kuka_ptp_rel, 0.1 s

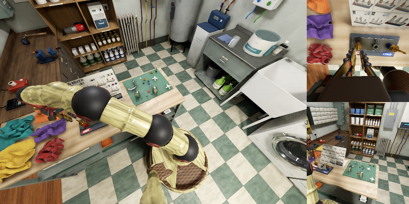R joints -52 41 14 58 0 68 42, 497 598 186, 0 0 -100, 17 -99 0, 15. Torso joints 245. Base. Camera 39 175 859, 46 -19 -86, -38 -93 1

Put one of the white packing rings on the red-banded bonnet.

PTP_REL {A1 -0.07, A2 -0.06, A3 0.51, A4 0.50, A5 0.00, A6 -0.95, A7 0.07}
GRIP(8.6)
